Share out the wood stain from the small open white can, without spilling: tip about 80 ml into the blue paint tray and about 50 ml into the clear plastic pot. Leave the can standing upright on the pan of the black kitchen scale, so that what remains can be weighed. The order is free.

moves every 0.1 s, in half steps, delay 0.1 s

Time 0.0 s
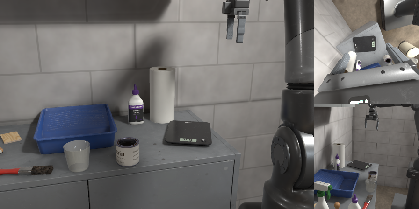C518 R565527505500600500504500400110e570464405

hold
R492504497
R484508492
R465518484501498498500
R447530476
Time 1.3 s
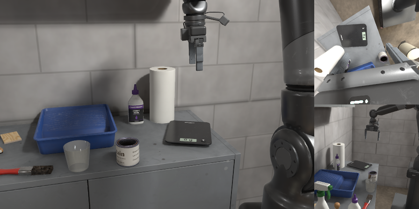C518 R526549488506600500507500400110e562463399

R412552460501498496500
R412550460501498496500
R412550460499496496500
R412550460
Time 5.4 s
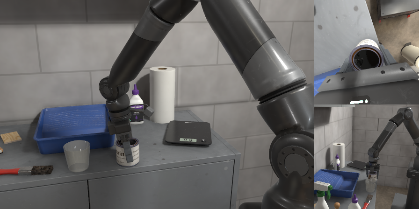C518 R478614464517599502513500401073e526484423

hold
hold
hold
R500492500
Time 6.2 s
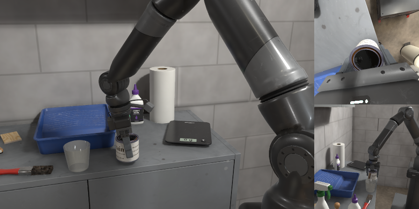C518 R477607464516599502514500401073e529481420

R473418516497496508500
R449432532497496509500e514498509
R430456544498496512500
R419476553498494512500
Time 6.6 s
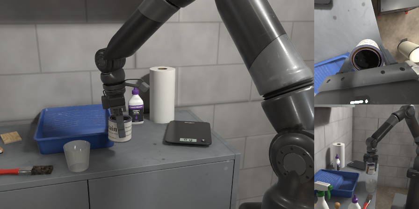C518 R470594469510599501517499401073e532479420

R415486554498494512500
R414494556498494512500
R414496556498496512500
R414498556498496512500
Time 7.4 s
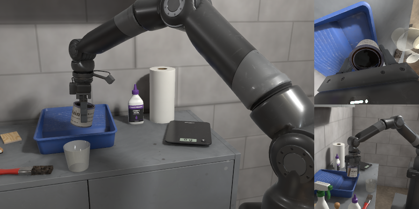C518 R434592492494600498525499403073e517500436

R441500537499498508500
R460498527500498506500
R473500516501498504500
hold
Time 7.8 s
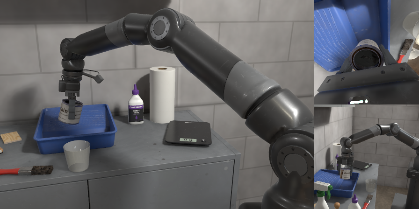C518 R422592499489599497527500404073e509516442

hold
R500496500
hold
hold
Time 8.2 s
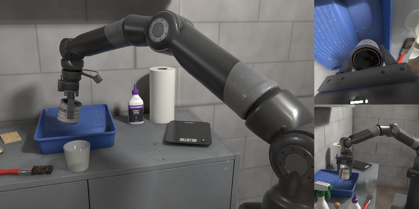C518 R422592499488599497527500404073e508516442

hold
hold
hold
hold
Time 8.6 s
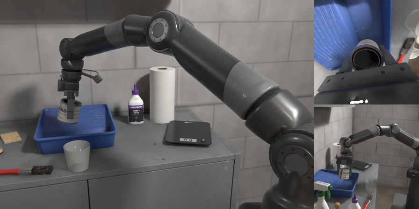C518 R422592499488599497527500404073e508516442

hold
hold
hold
hold
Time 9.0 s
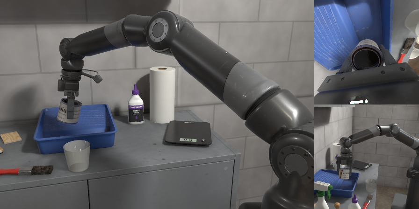C518 R422592499488599497527500404073e508516442

hold
hold
R500502500
R500510500499500502500
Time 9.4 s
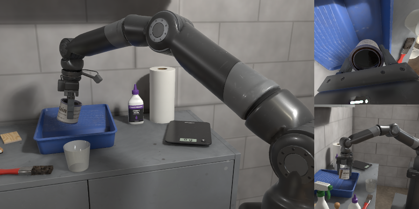C518 R422592499488599497527500404073e508516442

R500522500
R502530501499500504500
R501540498
R503544499
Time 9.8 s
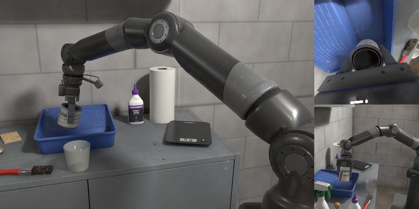C518 R422597499487599496527500404073e509517443

R499544497499500502500
R500538500499500504500
R498524499498500506500
R498512499499500508500
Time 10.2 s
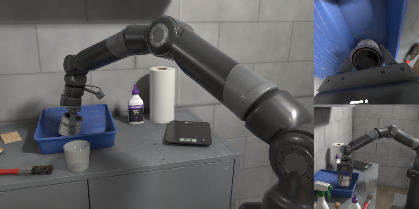C518 R422606499485599496527500404073e509519444

R496502499499500510500
R498498499496500511500
R498496499496500513500
R496496499495500515500
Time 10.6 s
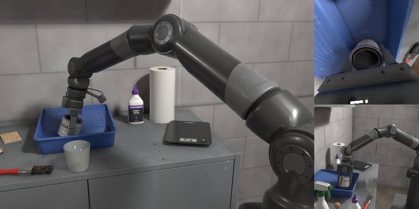C518 R421607499478597494527500404073e511518446

R496496499496500518500
R496496501496500518500
R496496499496500518500
R496496499494500517500
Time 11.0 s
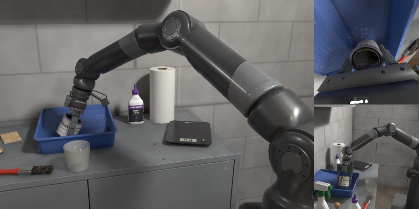C518 R420607499465593491526500404073e518516450

R498496499494500517500
R498496499494500517500
R496498499496500518500
R498498499496500518500
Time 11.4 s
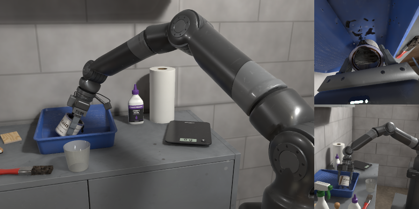C518 R420606498455588488526500404073e523516453

R498498499494500517500
R498498499494500517500
R498498499496498518500
R498498499496498518500
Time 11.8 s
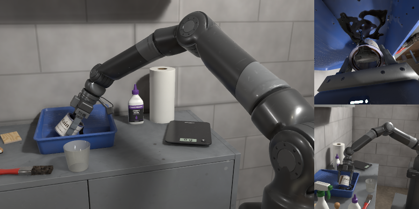C518 R419606498444582485526500404073e529517457

R498498499494500517500
R498498499494500517500
R501500498495500515500
R500498500497500514500
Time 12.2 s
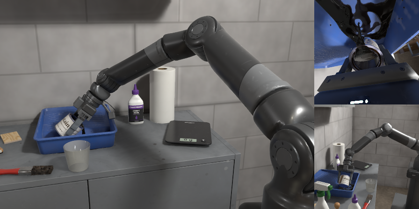C518 R419606498434573482527500404073e537522462

R500498500498500512500
R500500500497500508500
R498500499498500506500
R500498500499500504500
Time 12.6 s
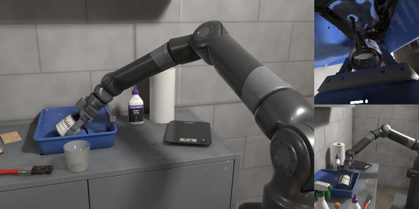C518 R418606498429568481527500404073e540524465

hold
hold
hold
hold
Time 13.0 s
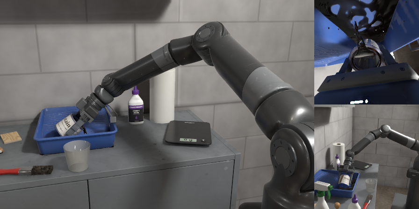C518 R419606498429567480527500404073e541524465

hold
hold
hold
hold
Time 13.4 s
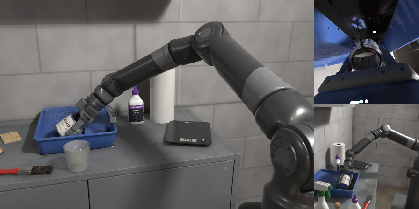C518 R419606498429567480527500404073e541524465

R500498500501500498500
R500498500502500494500
R500498500504500487500
R504498501506500483500
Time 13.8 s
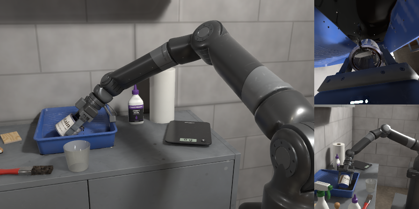C518 R418606498431570481527500404073e539524464

R502496501504500480500
R504498501504500480500
R500498500505500485500
R502500501503500491500
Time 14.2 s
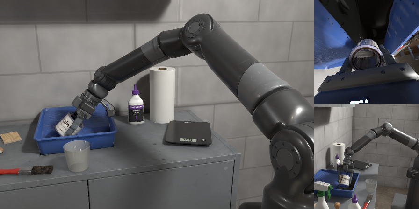C518 R419606498442580484527500404073e531518458

hold
R502498501501500498500
hold
hold
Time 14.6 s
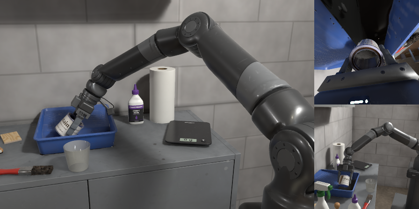C518 R419606498444581484527500404073e530518458

R500498500
hold
hold
hold
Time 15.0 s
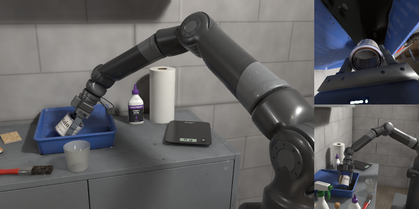C518 R419606498444581484527500404073e530518458

R500492500
R500482500
R500464500
R501450498
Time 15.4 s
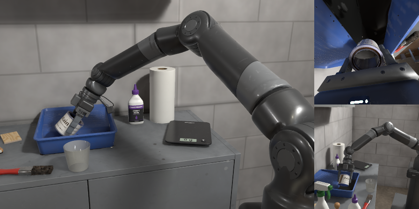C518 R419602498444581484527500404073e530516457

R501436484501500498500e512464483
R503434465e515452475
R504448442501500498500
R506466426501500498500
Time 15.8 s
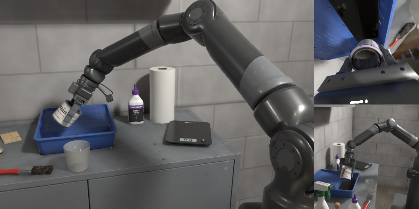C518 R420591494444582485527500404073e532510454

R506482413
R506490411499500497500
R506496411
R506498411501500498500
